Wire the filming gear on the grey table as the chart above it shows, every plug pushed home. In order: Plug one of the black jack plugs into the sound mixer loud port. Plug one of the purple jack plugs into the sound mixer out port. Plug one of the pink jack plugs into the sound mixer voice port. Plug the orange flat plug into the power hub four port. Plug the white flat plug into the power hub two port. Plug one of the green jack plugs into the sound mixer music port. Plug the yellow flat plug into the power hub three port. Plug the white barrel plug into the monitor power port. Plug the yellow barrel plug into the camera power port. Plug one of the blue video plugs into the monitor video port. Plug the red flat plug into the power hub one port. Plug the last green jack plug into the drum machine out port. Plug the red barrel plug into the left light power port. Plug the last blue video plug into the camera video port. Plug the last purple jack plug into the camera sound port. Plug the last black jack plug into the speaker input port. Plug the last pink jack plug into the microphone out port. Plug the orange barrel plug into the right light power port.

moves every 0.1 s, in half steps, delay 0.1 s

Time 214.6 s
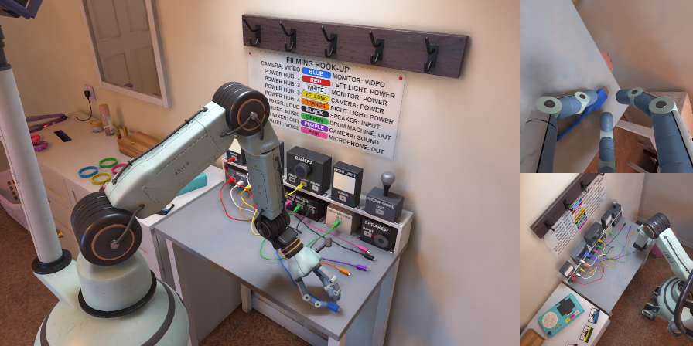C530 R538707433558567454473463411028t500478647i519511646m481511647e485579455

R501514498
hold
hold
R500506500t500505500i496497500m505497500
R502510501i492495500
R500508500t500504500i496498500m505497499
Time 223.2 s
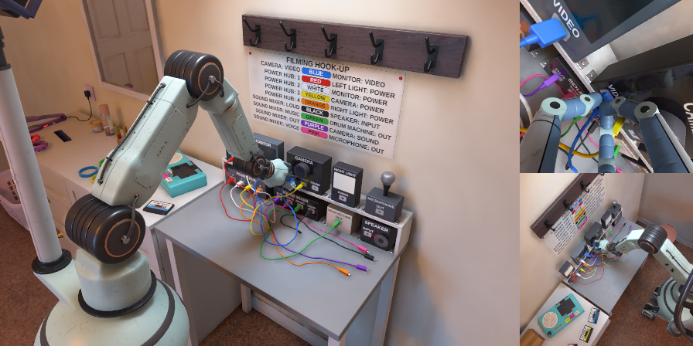C530 R517677539550561562587462467006t500485645i499499638m486509646e460563467

R504502505
hold
Rt499519489i497498498m522481483
R500502503t500508496i499499499m509491494
R500502500501500498500t500499500i501500500m499500500
R500502500t500497500i502501500m498501500
Rt500497500i503502501m498501500
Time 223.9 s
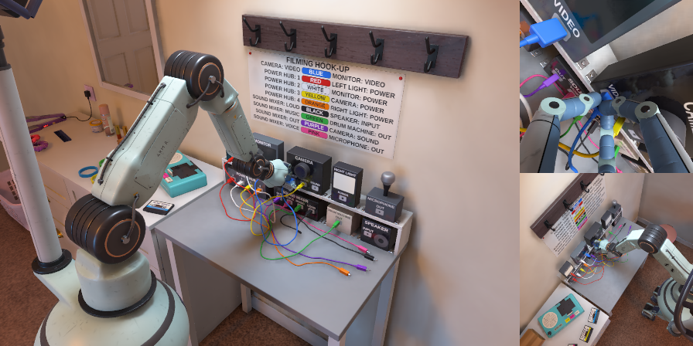C530 R517677539550560562586462467008t500483646i500499638m485510647e460563467

R498500499
R497498498m499500500
R490494490t500501500
R480488477t500502500
R471484462
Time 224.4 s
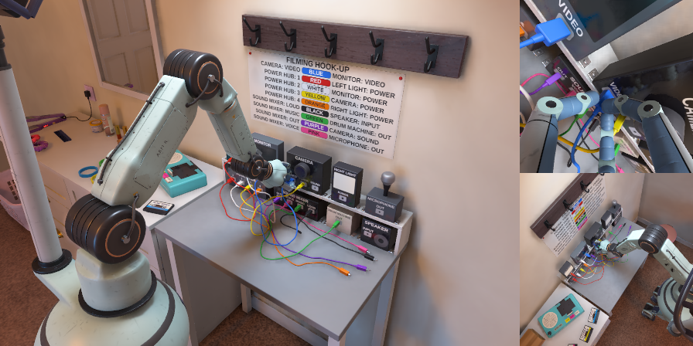C530 R516677538550560562586462467012t500481645i502501639m483511647e460563466

R465482450500502500500t500500501i507504503
R481492440499512502500t500498501i511506505
R506508434499524502500i512507506
R529522437499532502500t500498500i509505504m499500500
R543530442499536502500i506504503
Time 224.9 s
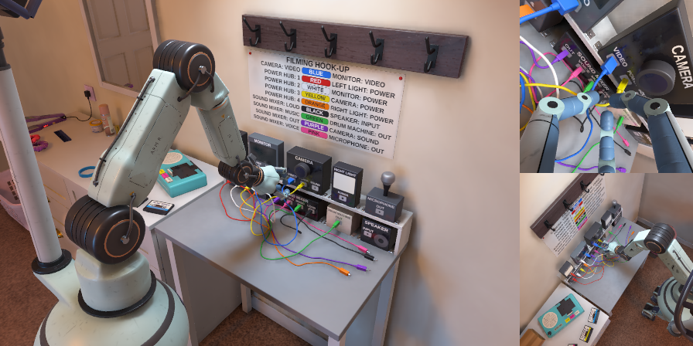C530 R512676522557561555582462457020t500481646i513507644m483511647e456557461

R547532446496536502500t500499500
R547532446496536502500
R546532444497536500500i501501501
R547532446497536500500
R547532446499538502500i501500500
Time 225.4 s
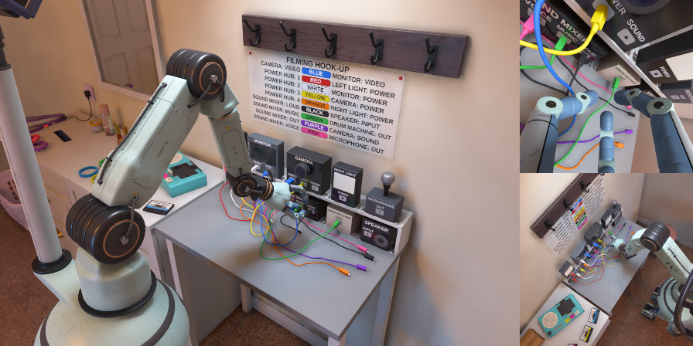C530 R524683507570563534566462435024t500480646i517510646m482511647e462562464

R547532446499538502500
R547530446498536503500
R549532444498536503500
R547532446499536502500
R549532444499536502500
